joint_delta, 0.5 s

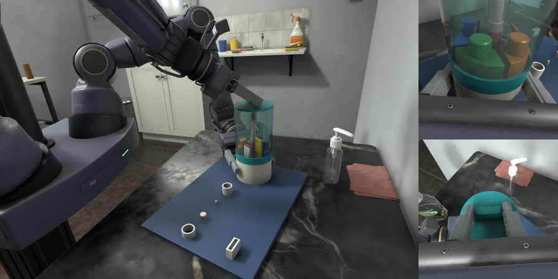R joints -7 50 42 112 58 -51 102, 509 94 215, 74 32 -59, 39 -92 0, 39. L joints 29 64 9 101 82 50 9, 513 92 42, 42 -87 -26, -90 -43 0, 88. Torso joints 416. Base. Camera 526 -466 365, -20 89 -41, 98 18 -8

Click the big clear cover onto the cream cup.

R499497501500506499497519 L500502499497498501503522 B500500500
